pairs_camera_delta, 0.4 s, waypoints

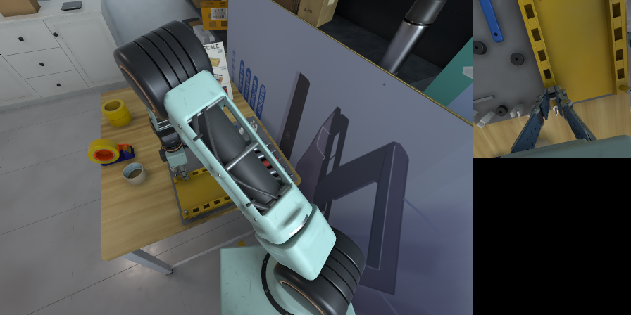R -216 66 804, 0 59 81, 39 75 -54, 16. Camera 734, 0 -60 -80

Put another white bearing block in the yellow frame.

position x=+0 y=-1 z=-2 grip=+10
